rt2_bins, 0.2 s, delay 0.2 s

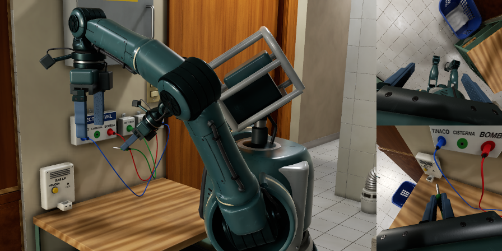R 472 -513 246, 71 -2 -71, -4 -100 -2, 13. L 387 154 468, 0 0 -100, 0 -100 0, 110. Base. Camera 85 1125 690, 10 -97 -21, -99 -10 2

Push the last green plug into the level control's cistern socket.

0 138 122 133 128 128 98 255 128 128 128 128 128 128 0 128 128 128
